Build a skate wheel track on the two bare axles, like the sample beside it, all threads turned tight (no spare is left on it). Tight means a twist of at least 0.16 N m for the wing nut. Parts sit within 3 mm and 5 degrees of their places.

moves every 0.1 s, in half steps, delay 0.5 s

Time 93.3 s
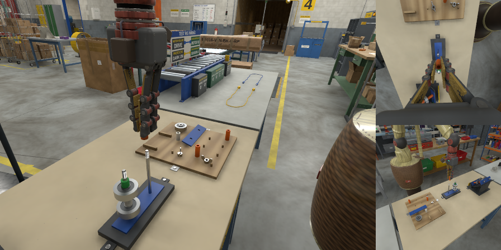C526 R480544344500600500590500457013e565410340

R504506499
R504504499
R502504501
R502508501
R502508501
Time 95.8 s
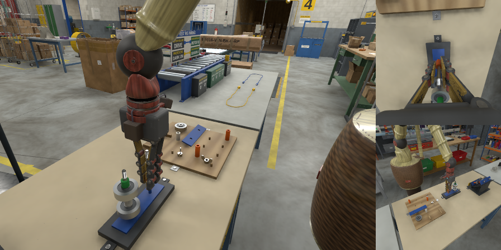C526 R481582346500600500590500457014e548430342

hold
hold
hold
hold
hold
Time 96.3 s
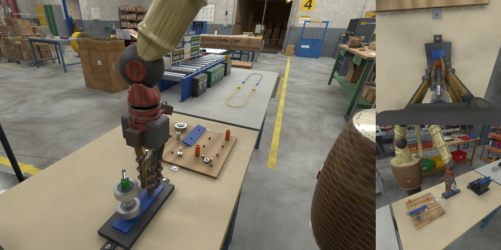C526 R481585346500600500590500457015e547432342

hold
R504486499
R504472499
R502448499
R504428501
R504406501
R504394501501500498500
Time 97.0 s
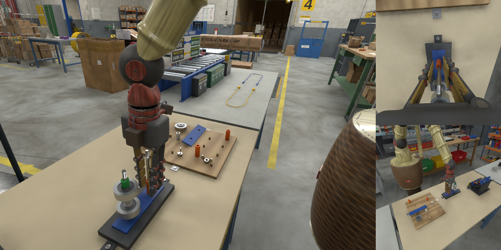C526 R481584346499600500590500457027e547432342

R503390503
R505398510501500498533
R508424529
R512452553
R519484580
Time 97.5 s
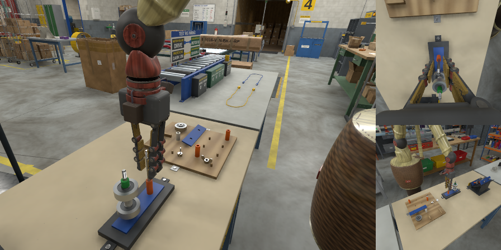C526 R481568346499600500590501457027e553424342

R520500597
R524514605
R524520607
R524524607
R524524605
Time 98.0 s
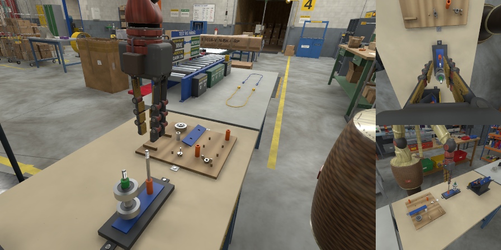C526 R482550353500600500590500457032e563413344

R524526605
R522526604
R524526607
R524526607
R522526606
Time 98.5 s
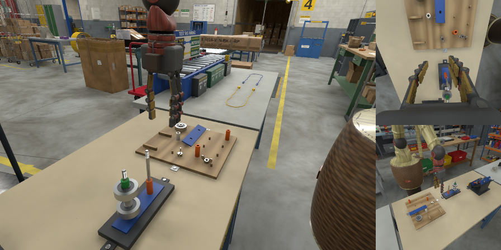C526 R488555383500600499590500457060e563416359

R522526604
R522526604
R523526600
R520534585
R515540563
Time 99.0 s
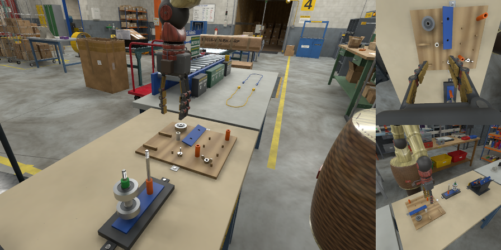C526 R492562407500600499590499457060e562421371

R509550536
R504552516
R503544503
R502528499
R502512499
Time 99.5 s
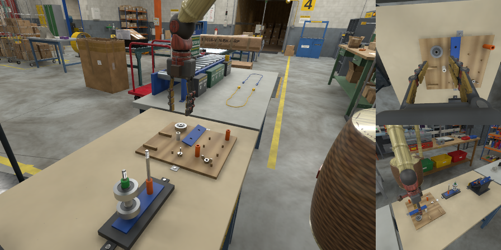C526 R497572433500600499590499457060e561432387

hold
hold
hold
hold
hold
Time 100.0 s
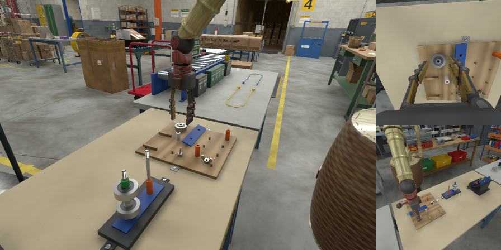C526 R497582435500600500590500457060e558438390

hold
R502506501
R502516499
R502524499
R502520499502500501481
R502512501
R502502499
hold
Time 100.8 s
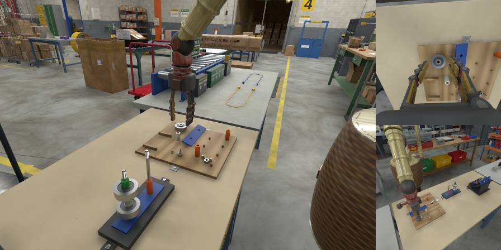C526 R497583435500600500590500457060e558438390

R504496499
hold
hold
hold
hold
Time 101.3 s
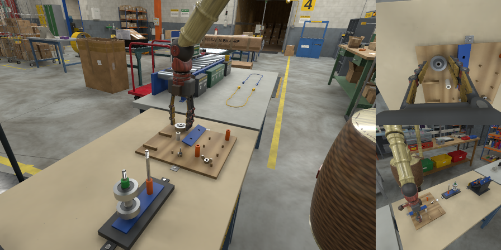C526 R497587434500600501590500457057e557441391

R502488501500500500492
R502474501
R502452501
R505434497
R503412490
